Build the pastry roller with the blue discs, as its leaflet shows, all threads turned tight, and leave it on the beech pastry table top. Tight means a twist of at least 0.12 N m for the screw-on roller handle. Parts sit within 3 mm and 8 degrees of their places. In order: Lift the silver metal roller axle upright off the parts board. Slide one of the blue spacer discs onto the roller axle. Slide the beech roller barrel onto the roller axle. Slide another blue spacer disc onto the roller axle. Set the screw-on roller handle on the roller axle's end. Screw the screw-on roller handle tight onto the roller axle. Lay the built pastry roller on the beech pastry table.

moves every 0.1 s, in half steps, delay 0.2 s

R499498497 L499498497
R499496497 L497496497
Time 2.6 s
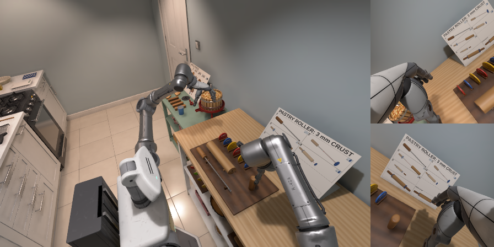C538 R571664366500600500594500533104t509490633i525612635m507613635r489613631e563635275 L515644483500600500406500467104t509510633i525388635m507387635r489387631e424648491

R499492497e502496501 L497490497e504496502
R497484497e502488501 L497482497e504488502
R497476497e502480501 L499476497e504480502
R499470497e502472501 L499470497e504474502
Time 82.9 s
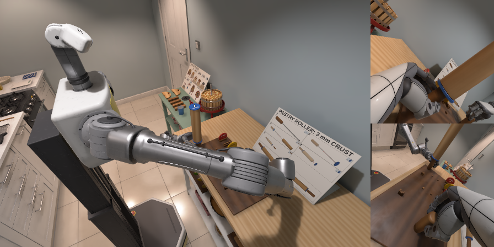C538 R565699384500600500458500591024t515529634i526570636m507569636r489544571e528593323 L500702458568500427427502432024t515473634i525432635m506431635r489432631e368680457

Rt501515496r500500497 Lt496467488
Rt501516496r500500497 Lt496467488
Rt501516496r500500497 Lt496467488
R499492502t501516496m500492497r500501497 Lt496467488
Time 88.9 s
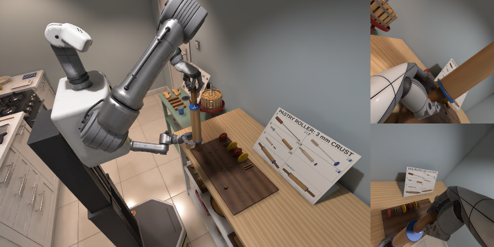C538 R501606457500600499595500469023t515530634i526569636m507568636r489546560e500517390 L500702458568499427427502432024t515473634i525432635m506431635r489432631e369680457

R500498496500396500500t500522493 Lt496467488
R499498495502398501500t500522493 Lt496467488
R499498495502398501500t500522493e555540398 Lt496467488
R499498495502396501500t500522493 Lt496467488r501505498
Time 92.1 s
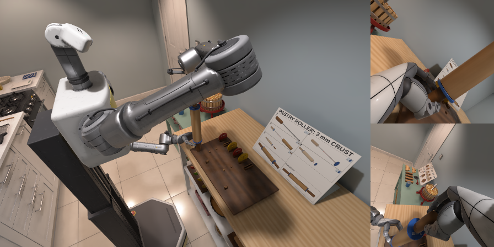C538 R501610456501600502518498598023t515530634i526570636m507568636r489546560e523537352 L500702458568499427427502432024t515473634i525432635m506432635r489432632e369680457

Rt499522493 Lt496467488
Rt499522493 Lt496467488
R498502499t498516495i499492497m500492497 Lt496467488
R498504499500516500500t498515496i499492498m500493497 Lt496467488
R497502498500552500500t498515496 Lt496467488
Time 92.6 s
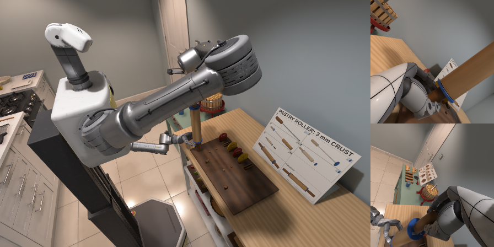C538 R501611456502600502518498598023t515530634i526570635m507568636r489546560e523537352 L500702458568499427427502432024t515473634i525432635m506431635r489432632e369680457

R496502500500580500500t498518495i499491498m500492497 Lt496467488
R496502502498596499500t498520494i498490497m500491497 Lt496467488
R497502501499604497500t499522493i498489496m500490496 Lt496467488
R499502502499606497500t499522493e448460608 Lt496467488
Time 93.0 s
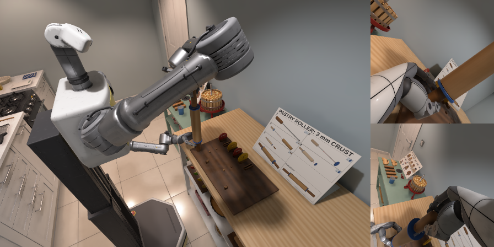C538 R500611456501600501563499577023t515530634i526569635m507568635r489546560e517527363 L500702458568499427427502432024t515472634i525432635m506431635r489432632e369680457

R500502500499606497500t499522493i498489497 Lt496467488
R498502499497606498500t499522493 Lt496467488
R497502498497604498500t499522493 Lt496467488
R497502498498604499500t499522494e461512586 Lt496467488
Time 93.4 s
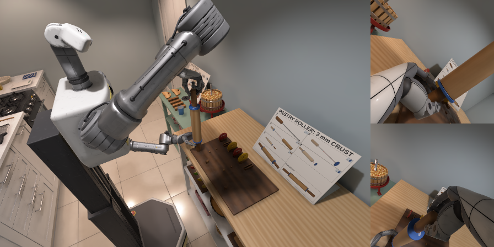C538 R500611456501600500599499511023t515530634i526569635m507568635r489546560e508522384 L500702458568499427427502432024t515472634i525432635m506431635r489432632e369680457

R498502499498606499500t499522493 Lt496467488
R498502499498606499500t499522493 Lt496467488
R499502497498604499500t499522493e485532554 Lt496467488
R499502497498604499500t499522493e482522543 Lt496467488
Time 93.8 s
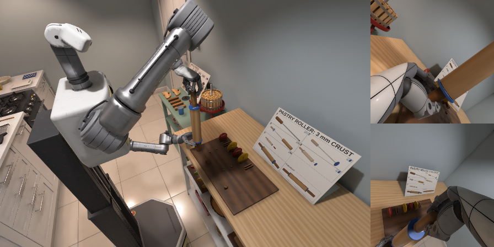C538 R500611456501600499579499439023t515530634i526569635m507568635r489546560e502526399 L500702458568499427427502432024t515473634i525432635m506431635r489432632e369680457

R499500497500604500500t499522493 Lt496467488
R498500499500604500500t499522493e513538517 Lt496467488
R501502498500606500500t499522493 Lt496467488
R502502497500606500500t499522493 Lt496467488
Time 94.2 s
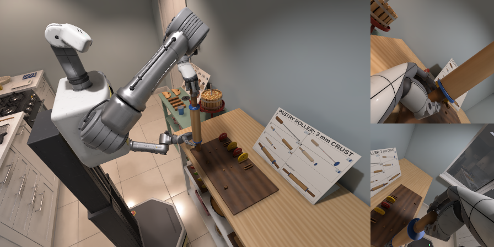C538 R500611457500600498515498401023t515530634i526569635m507568635r489546560e501531405 L500702458568499427427502432024t515473634i525432635m506432635r489432632e369680457

R500500496501604503500t498522493e538530476 Lt496467488
R500502496501604503500t498522493 Lt496467488
R502500497502606501500t498522493 Lt496467488
R502500497502606501500t498522493 Lt496467488
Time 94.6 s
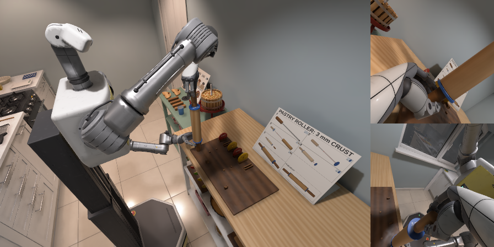C538 R500611457499600499443498418023t515530634i526569635m507568635r489546560e508537401 L500702458568499427427502432024t515473634i525432635m506431635r489432632e368680457

R500500496502606501500t498522493 Lt496467488
R500500496502606501500t498522493 Lt496467488
R500500496502606501500t498522493 Lt496467488
R499500497503606502500t498522493 Lt496467488
